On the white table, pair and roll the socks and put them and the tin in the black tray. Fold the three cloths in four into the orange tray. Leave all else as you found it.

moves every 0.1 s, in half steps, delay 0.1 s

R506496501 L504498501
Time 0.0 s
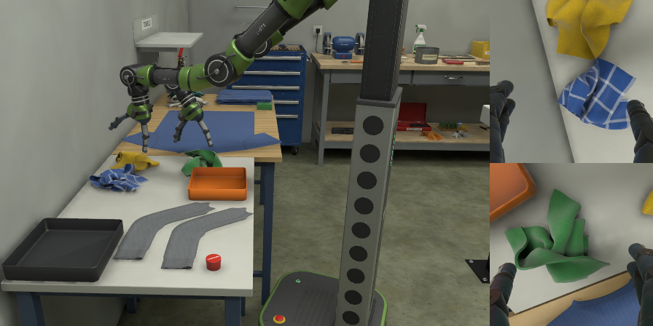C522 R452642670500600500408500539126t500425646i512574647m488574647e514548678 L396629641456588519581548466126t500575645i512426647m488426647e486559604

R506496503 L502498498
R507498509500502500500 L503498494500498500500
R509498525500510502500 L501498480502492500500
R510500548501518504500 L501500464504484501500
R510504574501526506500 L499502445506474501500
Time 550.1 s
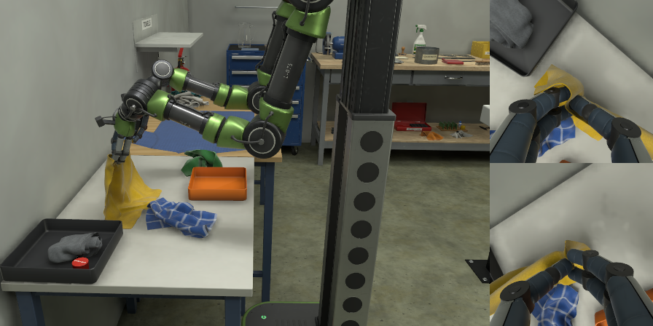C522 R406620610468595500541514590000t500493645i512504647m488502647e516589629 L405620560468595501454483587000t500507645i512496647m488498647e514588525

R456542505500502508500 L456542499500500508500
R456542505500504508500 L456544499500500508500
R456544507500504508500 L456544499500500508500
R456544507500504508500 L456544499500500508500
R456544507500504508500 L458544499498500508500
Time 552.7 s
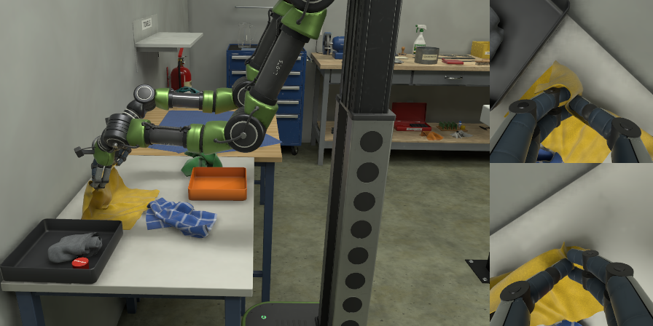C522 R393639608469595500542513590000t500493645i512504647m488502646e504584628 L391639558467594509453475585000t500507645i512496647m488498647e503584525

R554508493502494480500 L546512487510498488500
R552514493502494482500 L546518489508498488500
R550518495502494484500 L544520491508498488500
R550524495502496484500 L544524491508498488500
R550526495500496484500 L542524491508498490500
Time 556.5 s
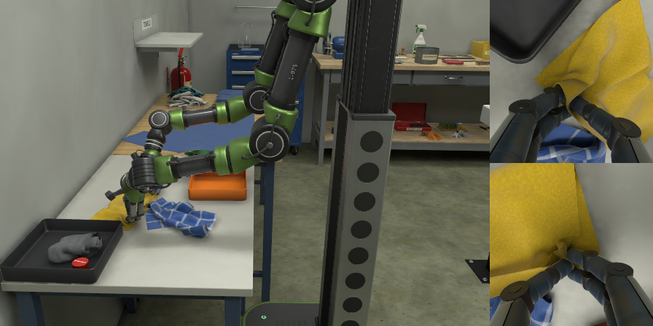C522 R423665604500600500536500593000t500492645i512504647m488502646e513588628 L415664554482595525445469578000t500507645i512496647m488498647e517589521

R504500510t500483501i500520500 L506494492t500522501i500477500m500474500
R504500510t500481502i500520500m500522501 L506496492t500523501i500477501m500475500
R504498508t500489501i500511501m500513501 L508496494t500512500i500488500m500487499
R504498508t500497500i500504500m500507500 L506496494t500504500
R504498508 L506496494m500499500
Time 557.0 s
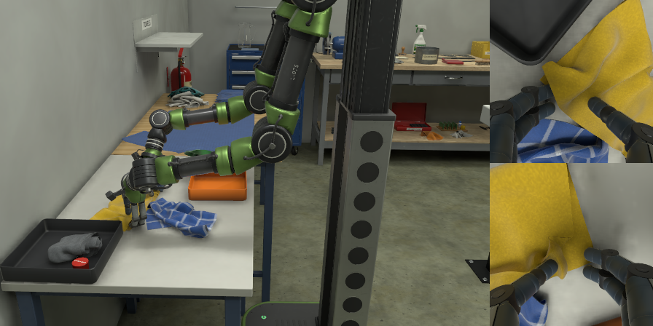C522 R424665606500600500535500594032t500474646i512524646m488523647e514588628 L416663553481595525446469578040t500529645i512472647m488473646e519590521

R504500508i500499500 L506496494
R504500508 L506496494
R502498508 L506496494
R502498508 L506496494
L508496494
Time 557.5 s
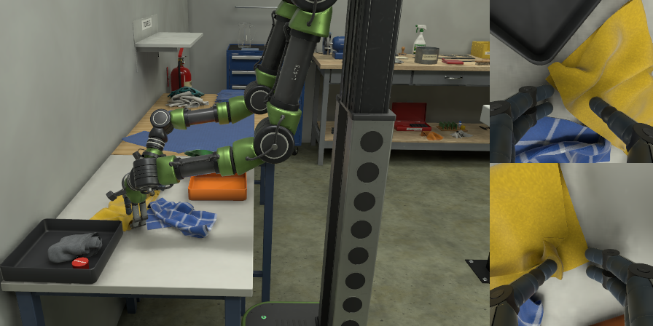C522 R424666608500600500535500594033t500475645i512524647m488524646e514588629 L417663551481595525446469578041t500530646i512472646m488471646e520590520

L508496494
hold
hold
L502498498
hold
hold
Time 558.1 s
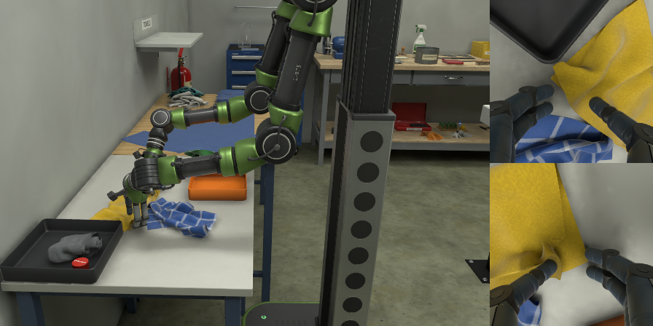C522 R424665609500600500535500594032t500475645i512524647m488524646e515588629 L418662550481595525446469578041t500530646i512472646m488471646e521590520

hold
R502496500 L504498500
R502492500 L506494498
R504484500 L514486494498498500500
R504474500 L520476492
R504462502 L526464490
R502456506 L528456490
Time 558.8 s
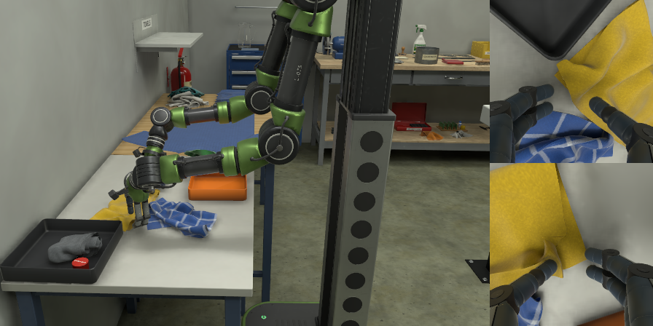C522 R425663609500600500535500594032t500475645i512524647m488524646e515588629 L420661549481595524446469578041t500530646i512472646m488471646e524590520

R502454514502498502500 L524450490498502500500
R504456522500496500500 L518452488494506498500
R504458528500494500500 L512458488488512498500
R505458532500492500500 L508464484484518496500
R505460532500492500500 L504470484480522496500
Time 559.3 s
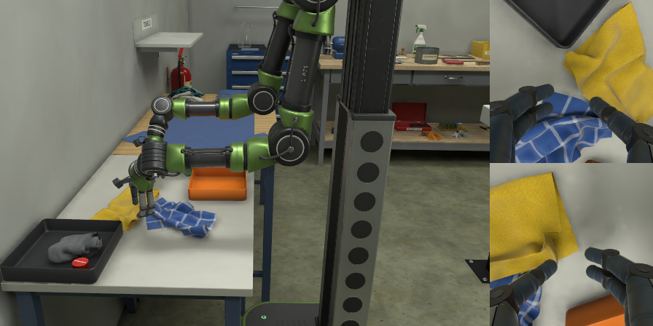C522 R425654612499600500534500594032t500475645i512524647m488524646e517589630 L424651547482596522448472580041t500530646i512472646m488471646e529591520

R505460532500492500500 L502472482478524496500
R504464528500494500500 L502474484478524496500
R504468524500494500500 L502478486482520496500
R504478518 L502486490488514498500
R502486510 L500490494492508498500
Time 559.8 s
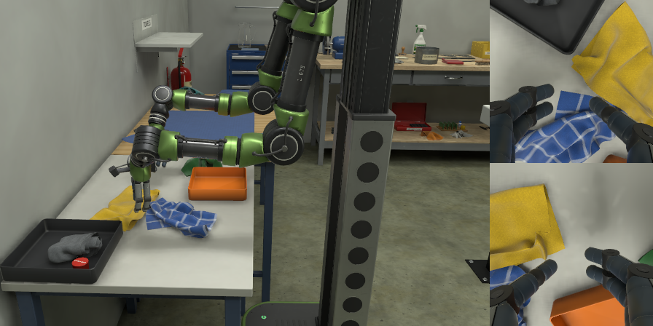C522 R426646618499600500529500596032t500475645i512524647m488524646e518589631 L424646543487599510461486591041t500530646i512472646m488471646e525591520

R502492504
L502496498
hold
hold
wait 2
R504498500 L504500500 B501500500
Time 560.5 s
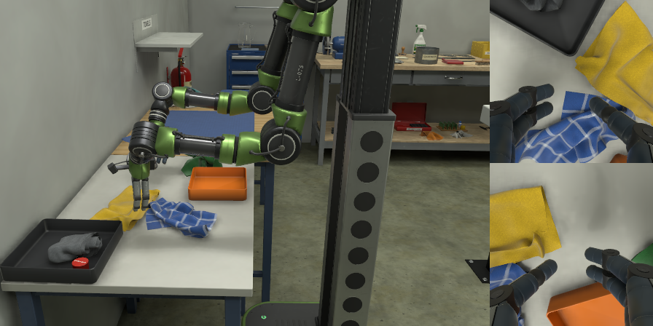C522 R426645619499600500528500596032t500475645i512524647m488524646e517589631 L424645542488599507464489593041t500530646i512472646m488471646e524591520

R510500500 L508500500 B503500500
R516500500 L514500500 B506500500
R520500500 L520498500 B508500500
R524500500 L524500500 B510500500
R530500500 L530500500 B512500500
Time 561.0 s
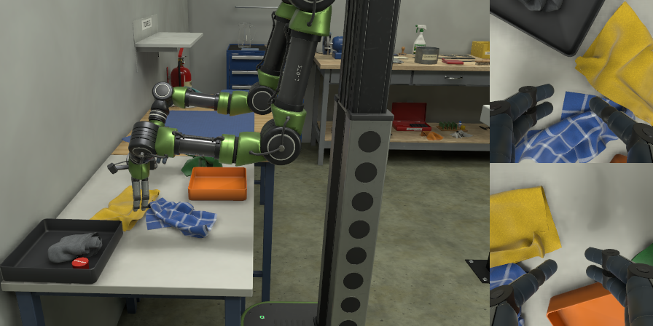C522 R425645619499600500528500596032t500475645i512524647m488524646e517589631 L424645542488599507464489593041t500530646i512472646m488471646e523591520

R534498499 L534500499 B513500500
R536498499 L538498499 B514500500
R540498499 L540498499 B515500500
R542498499 L542498499 B516500500
R542500499 L542500499 B516500500
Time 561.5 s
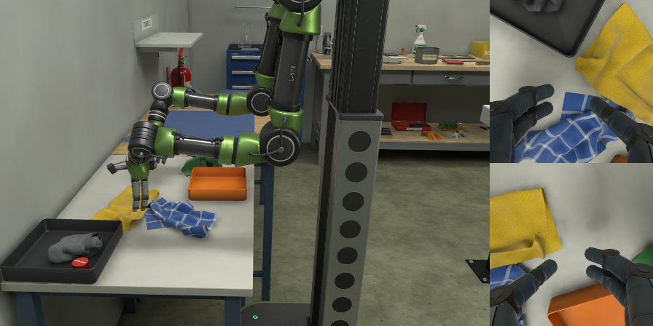C522 R425645619499600500528500596032t500475645i512524647m488524646e517591631 L424645542488599507464489593041t500530646i512472646m488471646e523592520

R542500499 L540498499 B516500500
R540500499 L540500499 B515500500
R538498499 L538498499 B514500500
R534498499 L536500499 B513500500
R532500499 L532498499 B511500500
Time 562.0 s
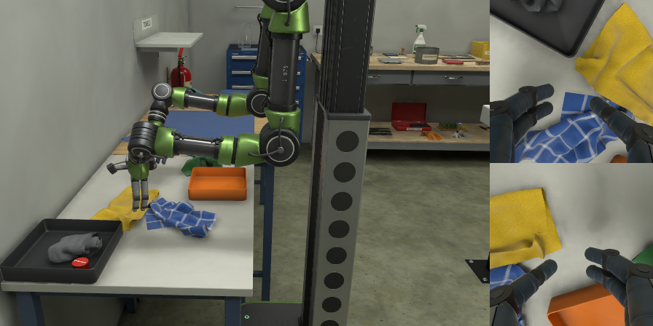C522 R425645619499600500528500596032t500475645i512524647m488524646e517592631 L424645542488599507464489593041t500530646i512472646m488471646e523592520

R526498500 L526500500 B509500500
R522500500 L520498500 B507500500
R516498500 L516500500 B505500500
R510498500 L510498500
hold
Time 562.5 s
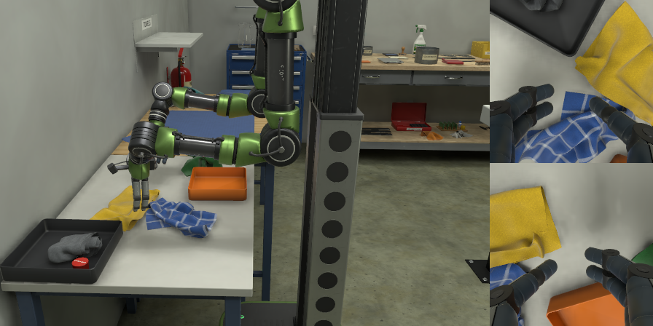C522 R426645619499600500528500596032t500475645i512524647m488524646e517592630 L424645542488599507464489593041t500530646i512472646m488471646e524591520

hold
hold
hold
hold
R502500500 L502500500
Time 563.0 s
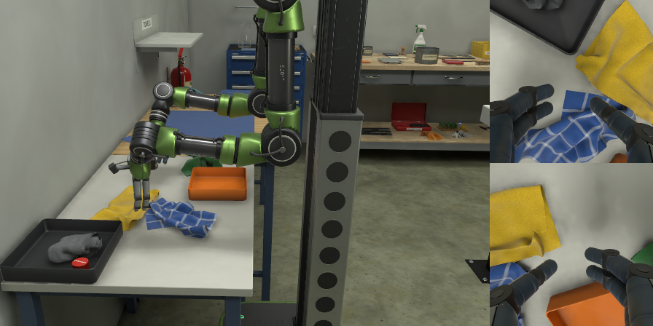C522 R426645619499600500528500596032t500475645i512524647m488524646e517592630 L425645542488599507464489593041t500530646i512472646m488471646e524591520

R502510500e500510500 L502510500e500512500
R502524500e500524500 L502524500e500524500
R502534500e498536500 L502534500e498536500
R502528500e498532500 L502528500e498532500
hold
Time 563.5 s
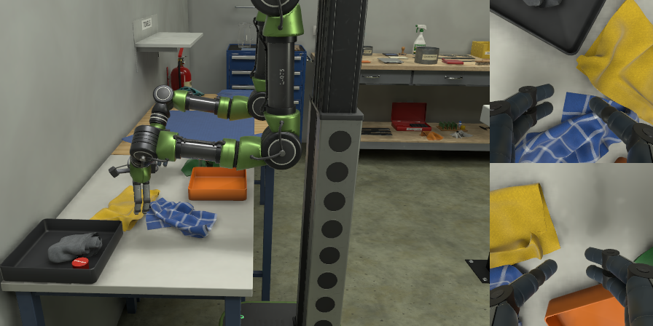C522 R426649619499600500528500596032t500475645i512524647m488524646e517596630 L425649542488599507464489593041t500530646i512472646m488471646e524596520

hold
hold
R500500500t500502500i500498500m500498500 L502500504t500497500i500502500m500502500
R496500500500500498500t500505500i500495500m500496500 L502500510498502502500t500495500i500505500m500504500
R486498498500498496500m500496500 L502500526496508506500t500495500m500504500
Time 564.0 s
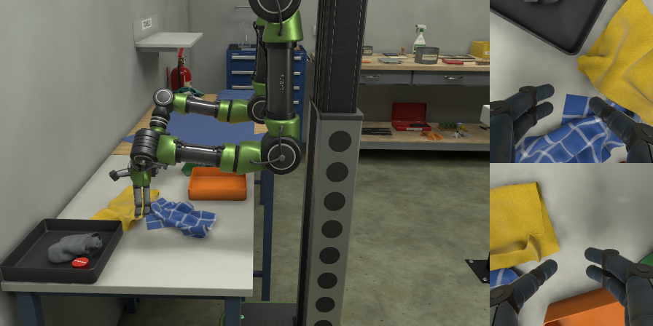C522 R426650619499600500528500596031t500476645i512523647m488524646e517597630 L425650542488599507464489593039t500528646i512472646m488472646e524597520

R476498498500496492500t500505500i500495500m500496500 L505500544494512510500t500499500i500501500m500501500
R464496499500494488500t500505500i500495500m500496500 L507500562492518514500t500494498i500504499m500504499
R458496499500494486500t500505500i500495500m500496500 L507498576492520518500t500499500i500501500m500502500
R454494499500494484500t500505500i500495500m500496500 L507498584490522520500t500496499i500503500m500502500
R454494497498494484500t500505500i500495500m500496500 L507498586490524520500t500494498i500505499m500505499
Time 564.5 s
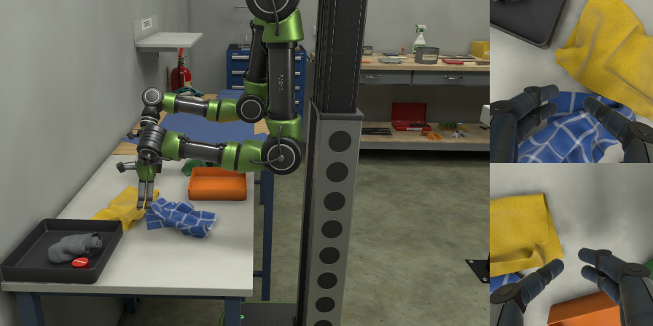C522 R419650619508600500524498597015t500484645i512515647m488517646e505596631 L425650555479598503477492597028t500523645i512477646m488477646e526597518

R452494497498494484500t500505500i500495500m500496500 L509498586490524520500t500501501i500500501m500500501
R452494497498494486500t500505500i500495500m500496500 L509500586490524520500t500503501
R458498493500494486500t500505500i500495500m500496500 L507502586490524520500i500497501m500498501
R466504487500494486500t500505500i500495500m500496500 L505504586490522520500
R478512478500496486500t500505500i500495500m500496500 L505508586490520518500
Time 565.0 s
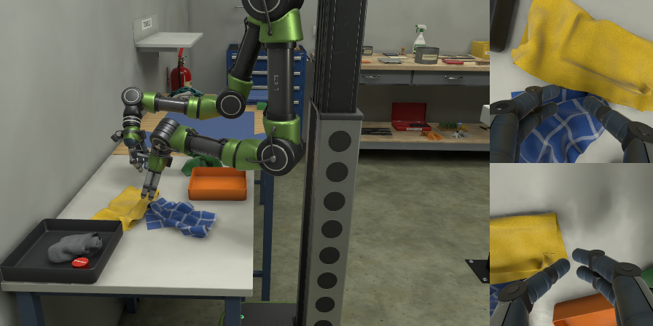C522 R409649618520598500519496598002t500491645i512508647m488512646e488592632 L426650574465594499495499600029t500523645i512477647m488477647e523597517

R486518472500498488500i500496500m500495500 L505514586490518518500
R493524466500500490500m500495500 L501516584490516518500
R497526464500500492500m500495500 L501520584488516518500
R501530464500500492500t500503499i500497499m500499499 L501520584488514518500
R499532468500500492500t500509496i500492497m500495498 L501524582488514518500
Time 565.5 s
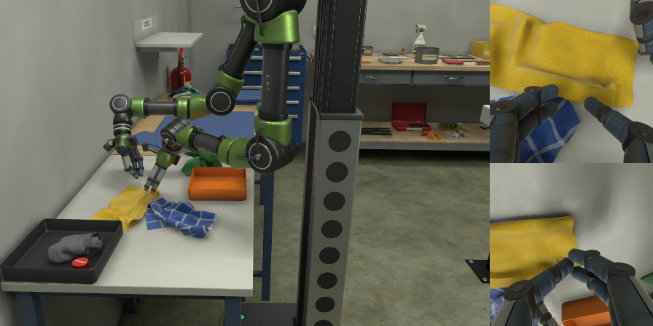C522 R407654612527596500518495598000t500494646i512505647m488506647e482590630 L426654590453588497505507600029t500524645i512477647m488477647e518597519

R504534474t500514492i500488494m500491495 L497528574490512518500
R506538482500500496500t500515492i500487494m500490495 L495534562492512514500
R508536490t500508496i500493496m500495497 L493540544494508510500
R506532496t500502500i500497499m500499500 L492540526496506506500
R506522498t500500501i500499499m500501500 L494532512
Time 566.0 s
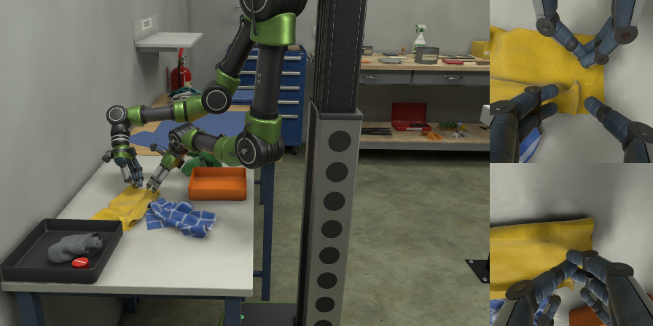C522 R408662608531595500518494598000t500498644i512503646m488505645e478588629 L424661604444583494512515598029t500524645i512477647m488477647e511597526

R504514498m500501501 L496522504
Rt500500499i500499499
Rt500501499i500497499
Rt500509495i500491496m500494497
Rt500516491i500486493m500488494
Rt500519489i500484492m500486493
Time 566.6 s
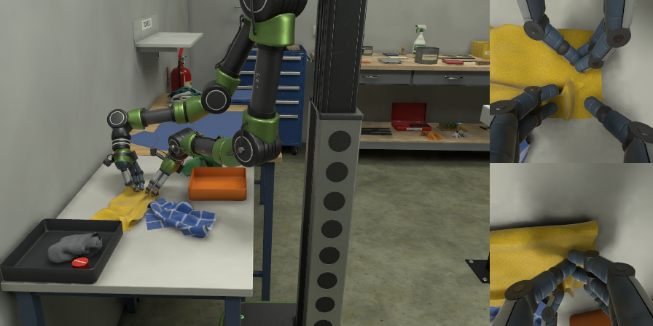C522 R408664607531595500518494598000t500497644i512504646m488506646e478588629 L423664605443582495513515598029t500524645i512477647m488477647e509596528

Rt500517490
hold
R502500500t500515491
L500500498
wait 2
R502500498
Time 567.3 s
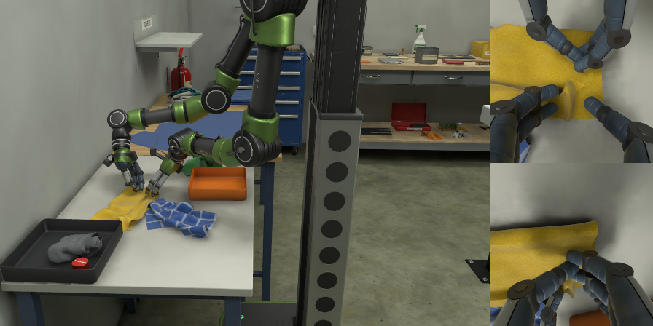C522 R408665608531595500518494598000t500500643i512502646m488504645e478588629 L423665605443582495513515598029t500524645i512477647m488477647e509596528

hold
R504500498 L502500500
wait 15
R502500500
L502500500
R502502500 L502502500
R502502500
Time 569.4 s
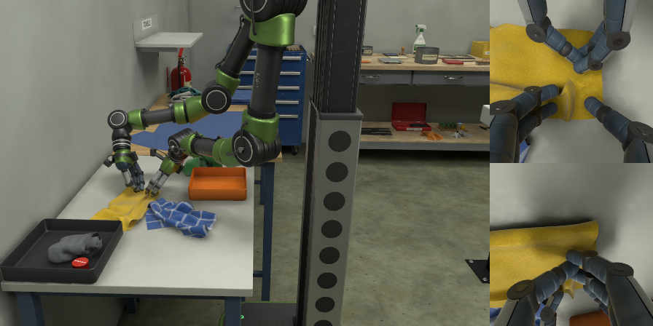C522 R408665607531595500518494598000t500500643i512502646m488504645e478588629 L423665605443582495513515598030t500524645i512477647m488477647e509596528

R502502500 L502502498
hold
hold
hold
L502500500
Lt500501501
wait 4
Lt500502500
hold
R500500500
R494500500
R492502500
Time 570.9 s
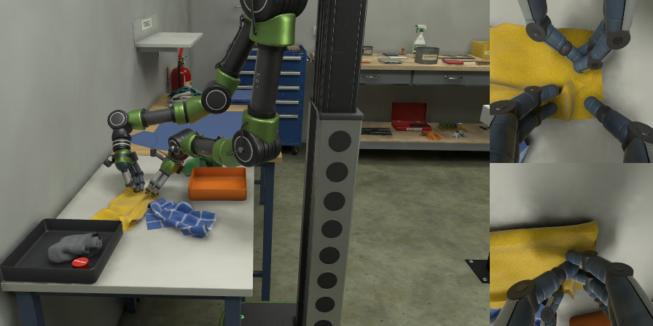C522 R408665608531595500518494598000t500500643i512502646m488504645e477588629 L423665605443582495513515598030t500524645i512477647m488477647e509596528

R490502502
R488502502
R488502502
R488502502
R490504502 Lt500502501
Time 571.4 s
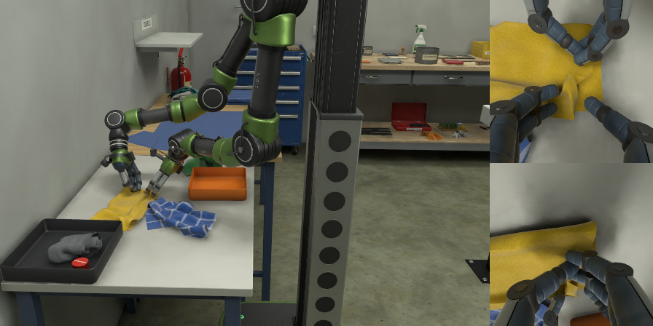C522 R405665608531595500518494598000t500500643i512502645m488504645e474586629 L423665605443582495513515598030t500524645i512477647m488477647e509596528

R488504502
R488504504
R488502504 L502500498
R488504504
R488504502 L502500500t500502500
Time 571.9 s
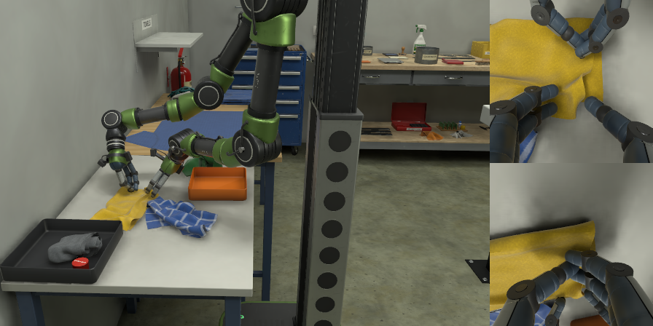C522 R403665609531595500518494598000t500500643i512501645m488504645e471584629 L423665605443582495513515598030t500524646i512477647m488477647e509596528

R488502502
R490502502
R490504504 Lt500502500
R492504502
R494502502
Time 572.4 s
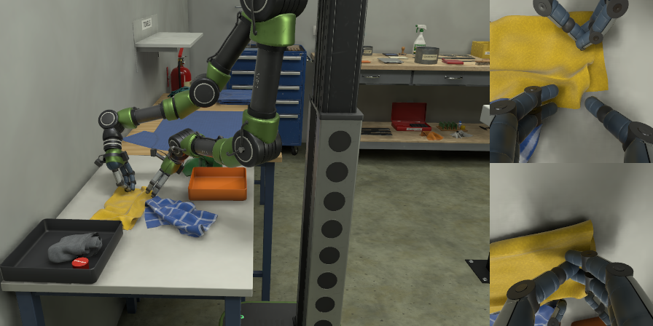C522 R400665609531595500518494598000t500500643i512501645m488504645e468583629 L423665605443582495513515598031t500525645i512477647m488477647e509596528

hold
Lt500501500
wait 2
L500498500
L500496500t500500501
L498490502
L494484504498500500500t500499500
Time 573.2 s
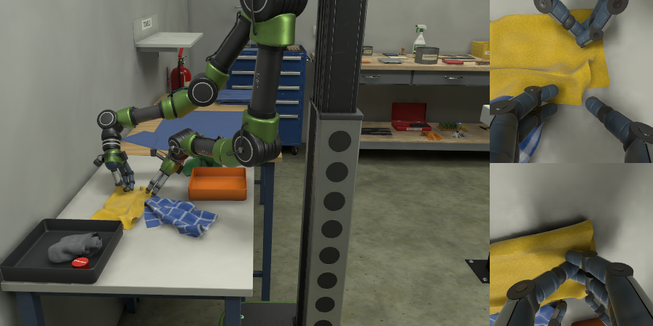C522 R399665609531595500518494598000t500500643i512501645m488504645e467582629 L423665605443582495513515598031t500525645i512477647m488477647e509596528

L488482506494500500500
L484484510490500500500
L480490514486500500500
L476494516484500500500
L474498516484500500500
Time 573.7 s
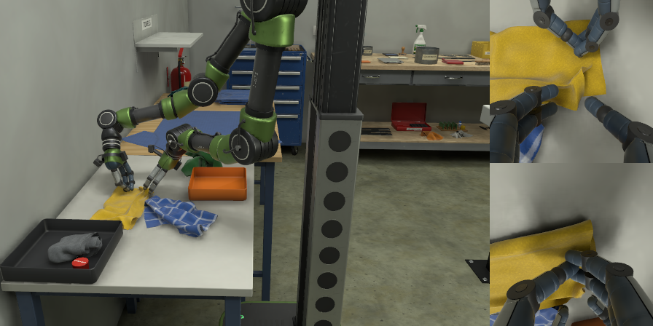C522 R399665609531595500518494598000t500500643i512501645m488504645e467582629 L421662606443582491513520597030t500524645i512477647m488477647e507596531

L476502514484500500500
L482508508488500500500
L488512504
L494510502
L498508500498500500500
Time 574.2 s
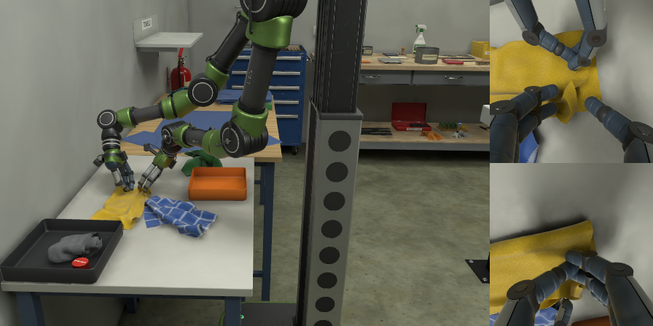C522 R399665609531595500518494598000t500500643i512501645m488504645e467582629 L415663609443580482513530595030t500524645i512477647m488477647e500594539

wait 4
L500502500
L500504498
L500506498
L500506498
hold
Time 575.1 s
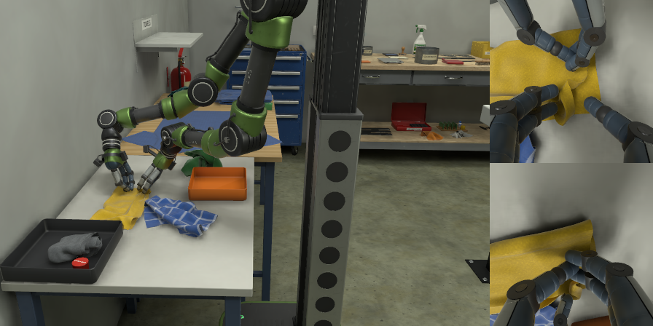C522 R399665609530595500518494598000t500500643i512501645m488504645e467582629 L415664609443580482513530594029t500523645i512477647m488477647e500594539

L500506496500500500500t500502501
hold
hold
Lt500503502
hold
Lt500504502
hold
Lt500505501
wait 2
Lt500506501
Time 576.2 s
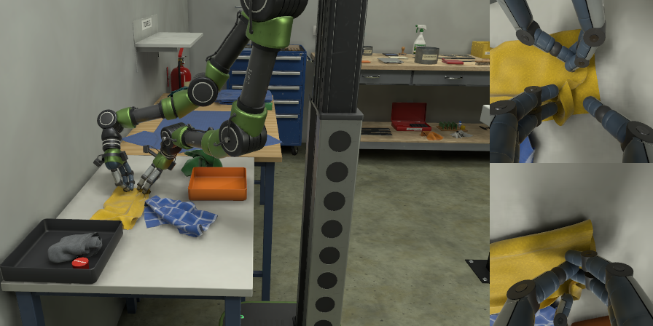C522 R399665609530595500518494598000t500500643i512501645m488504645e467582629 L415664609443580483513530595029t500523645i512477647m488477647e500594539

R498502502 L502506498
R494502504
R492502506
R492502506 Lt500506502
R492502506 Lt500507502
R492502506
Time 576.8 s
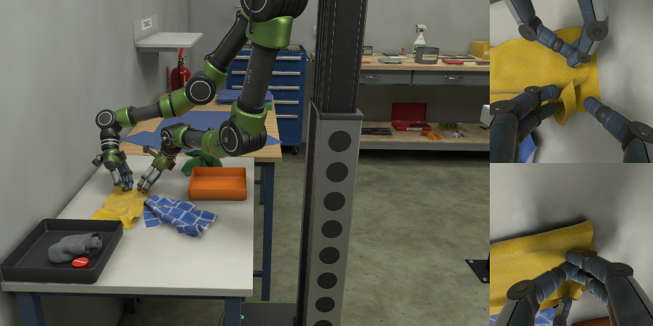C522 R398665610531595500518494598000t500500643i512501645m488504645e465580629 L415664609443580483513530595029t500523645i512477647m488477647e500594539

R492502504
R492502504
R492502504 Lt500508502
R492502506
R492502506
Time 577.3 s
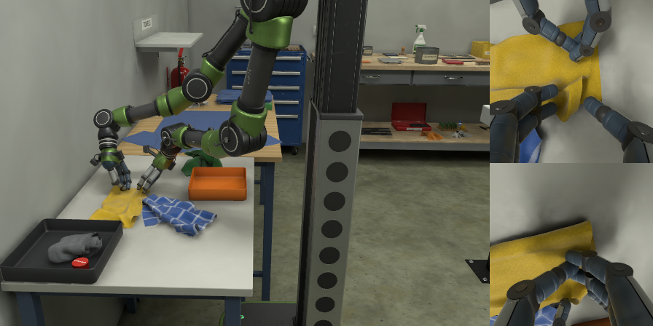C522 R396665611531595500518494598000t500500643i512501645m488504645e462578629 L415664609443580483513530595029t500523645i512477647m488477647e500594539

R494502504
hold
Lt500509502
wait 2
R500500502 L502502498
R500496502 L504496498
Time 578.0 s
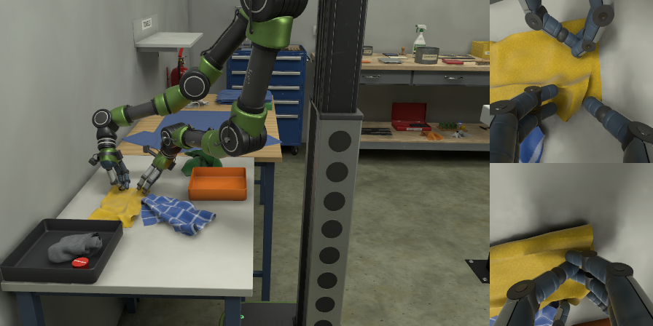C522 R395665611531595500518494598000t500500643i512501645m488504645e460577630 L415664609443580483513530595029t500523645i512477647m488477647e500594539

R500486502 L508482494t500509502
R502474500 L516468490502498498500
R506462504500500502500 L524456476506494496500t500502500
R510456508500500504500 L529454462510490494500t500495499
R514460518500500510500 L533458445516486492500t500493499
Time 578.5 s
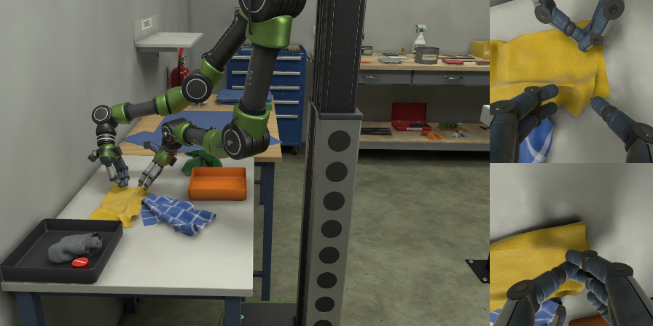C522 R394661612530595500518495598000t500500643i512502645m488504645e462579630 L417659607445582483512528595037t500531647i512477647m488477647e502595536

R518464528500500514500 L535464435518484490500t500494499
R521470536500500518500t500509495i500491496m500493497 L537470427520482488500
R523472542500500520500t500503498i500496498m500498499 L539472427522482486500t500498499
R525474542500500520500t500497501i500501500m500502501 L539472425522480486500
R525474544500500520500 L539472425522480486500
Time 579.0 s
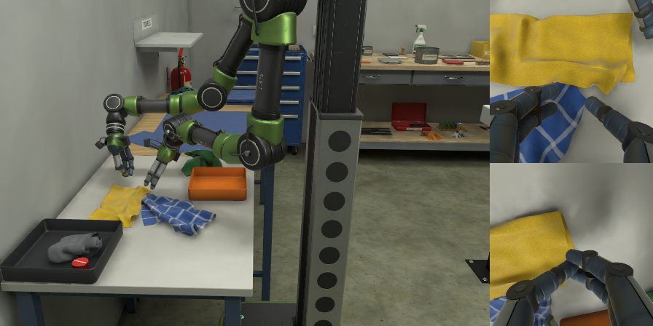C522 R398654620517599500519497598000t500498643i512503646m488505645e478588633 L426651592455589490501511599030t500524646i512477647m488477647e515597522

R525474542500500520500 L537474425520480488500
R523474542500500520500t500499500m500501500 L537474427520482488500
R521478538500500518500 L533476435518482488500
R517480532500500516500 L529480444516486490500
R512486522t500499500 L521486462512490494500
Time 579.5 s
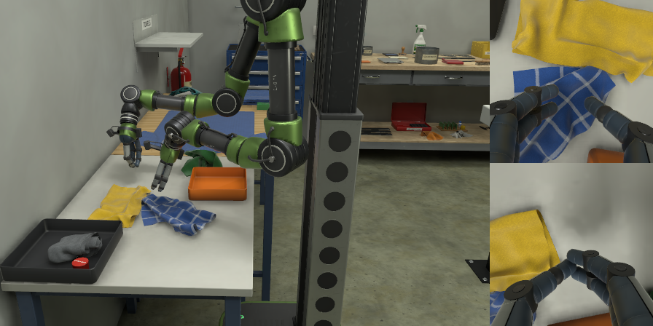C522 R402649628504600499519500598000t500497644i512504646m488506646e488592634 L433647578463593497489498599030t500524645i512477647m488477647e525597514

R508492514500500506500 L514492476508494496500
hold
Ri500501500m500499500
hold
Rt500499500
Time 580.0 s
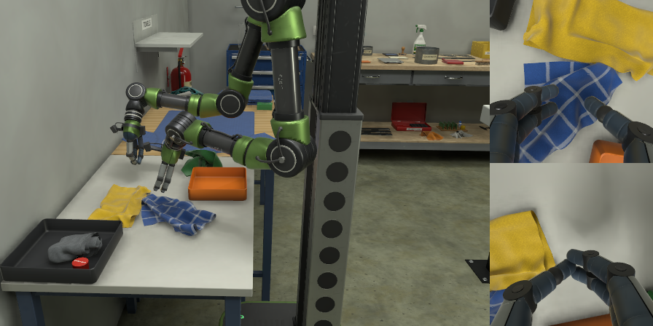C522 R403648630500600499519501598000t500497643i512504646m488506646e491593635 L435645574466594501485494599030t500524645i512477647m488477647e530596512

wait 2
R506500498
R510502496
R520508488
R530514480
R544520471502500502500
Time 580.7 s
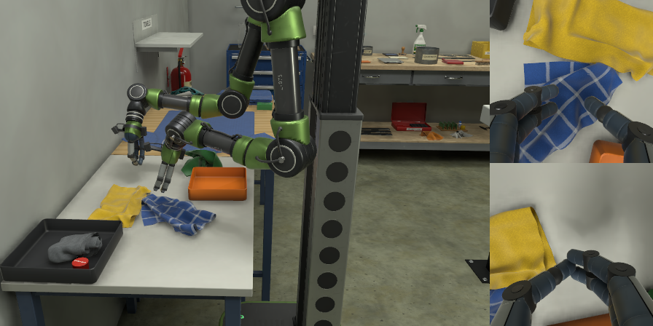C522 R405649629501600499519500598000t500496643i512504646m488505646e493594634 L435645574466594500485494599030t500524645i512477647m488477647e530596512

R551524467
R557528463
R557528463
R553528465
R544522471
